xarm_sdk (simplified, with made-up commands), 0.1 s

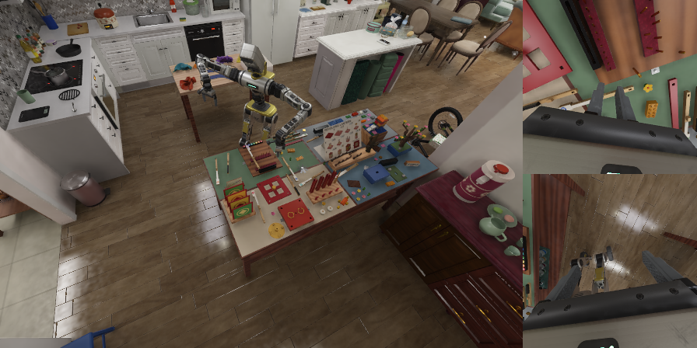R 349 -270 285, 1 0 -100, 0 -100 0, 110. L 430 441 130, 0 0 -100, -93 -37 0, 21. Base. Camera 1502 895 1407, -52 -29 -80, -52 86 3
right.set_servo_cartesian([349.4, -270.5, 284.5, -179.9, -0.3, -0.1])
right.set_gripper_position(850)
left.set_servo_cartesian([430.3, 441.4, 129.5, -179.8, -0.1, -68.2])
left.set_gripper_position(160)
base.move(0.0, 0.0, 0.0)

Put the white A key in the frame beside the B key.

left.set_servo_cartesian([418.4, 463.4, 129.0, -179.8, 0.2, -85.4])
base.move(0.0, 0.1, 0.0)
